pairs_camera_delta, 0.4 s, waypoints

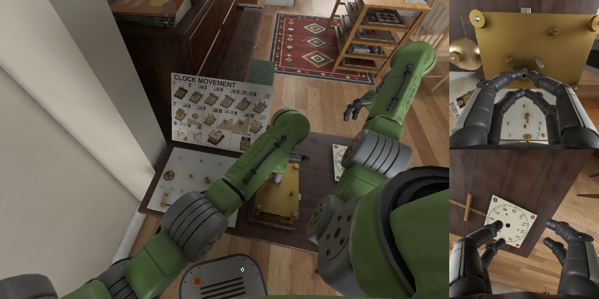R 485 -86 711, 0 57 82, -21 -80 55, 69, tips 18 -43 146, 18 43 147, -18 43 147, -18 -43 147. L 156 87 679, 0 57 82, -22 80 -55, 6, tips 18 11 146, 18 -11 146, -18 -4 146, -18 6 146. Base. Camera 742, 0 -57 -82

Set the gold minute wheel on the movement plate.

R: position x=+0 y=+0 z=+0 grip=+1 index index_x=+0 index_y=+0 index_z=+0 middle middle_x=+0 middle_y=+0 middle_z=+0 ring ring_x=+0 ring_y=+0 ring_z=+0 | L: position x=+0 y=+3 z=+3 grip=-6 thumb thumb_x=+0 thumb_y=-13 thumb_z=-6 index index_x=+0 index_y=+18 index_z=-9 middle middle_x=+0 middle_y=+18 middle_z=-10 ring ring_x=+0 ring_y=-17 ring_z=-10 | base forward=+0 left=+0 turn_left=+0.0
